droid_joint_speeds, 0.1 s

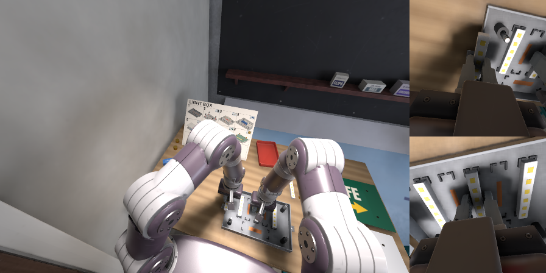R joints -13 37 25 109 0 10 13, 381 -113 19, -1 0 -100, 1 -100 0, 25. L joints -27 24 36 100 0 20 27, 370 29 64, 0 0 -100, 0 -100 0, 15. Torso joints 731. Base. Camera 21 26 790, 68 23 -70, 32 -95 0

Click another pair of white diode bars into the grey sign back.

[0.02, -0.08, -0.03, 0.04, -0.01, 0.07, -0.01, 0.68, 0.00, -0.09, -0.04, 0.04, 0.00, 0.08, 0.00, 0.92, 0.001, 0.000, 0.000, 0.00]
